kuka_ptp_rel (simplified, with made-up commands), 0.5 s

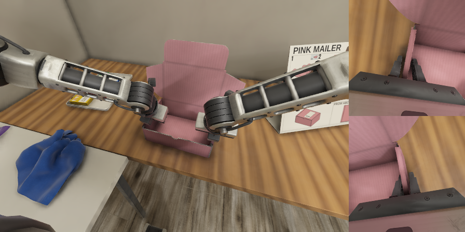R joints 107 9 -126 107 -116 63 -68, 461 -37 36, 50 -7 -86, -8 -100 4, 14. L joints 96 44 -118 114 -128 64 -102, 482 185 26, 48 6 -87, -9 -99 -11, 26. Torso joints 336. Base. Head 14 45. Camera 118 19 431, 69 17 -71, 24 -97 0

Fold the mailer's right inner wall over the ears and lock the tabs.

R: PTP_REL {A1 -3.41, A2 -3.31, A3 -2.11, A4 -4.00, A5 -0.72, A6 1.05, A7 -0.49}
R: GRIP(12.9)
L: PTP_REL {A1 9.94, A2 4.77, A3 7.24, A4 -3.70, A5 31.04, A6 6.21, A7 -18.62}
L: GRIP(45.0)
